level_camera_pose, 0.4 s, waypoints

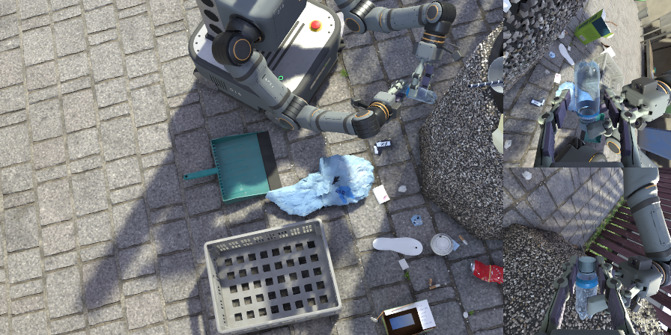R 225 1681 788, 52 52 68, 4 -81 58, 28. L 272 1667 774, -27 58 -77, -55 -75 -37, 56. Camera 2092, -13 94 31, 99 13 0
R556920447552552568504419558028 L568917443473558423445425463056

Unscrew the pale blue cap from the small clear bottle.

R556920447552552568504419558018 L568917443473558423445425463031
